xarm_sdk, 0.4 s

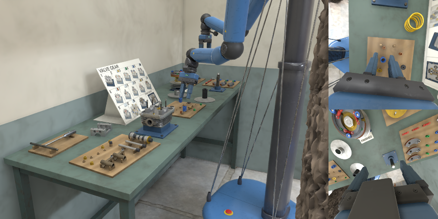R 562 -393 265, 0 0 -100, 0 -100 0, 94. L 372 150 97, -2 37 -93, 100 7 1, 31. Base. Camera -434 1403 484, 57 -76 -30, -80 -60 0
right.set_servo_cartesian([562.3, -393.0, 264.8, 179.9, 0.0, 0.0])
right.set_gripper_position(850)
left.set_servo_cartesian([372.1, 150.1, 97.0, 179.5, -21.6, 94.4])
left.set_gripper_position(282)
base.move(0.0, 0.0, 0.0)

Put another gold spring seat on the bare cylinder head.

right.set_servo_cartesian([562.3, -393.4, 264.6, 180.0, 0.0, 0.0])
left.set_servo_cartesian([376.8, 90.6, 60.5, 179.6, -26.4, 93.2])
base.move(0.2, 0.0, 0.0)
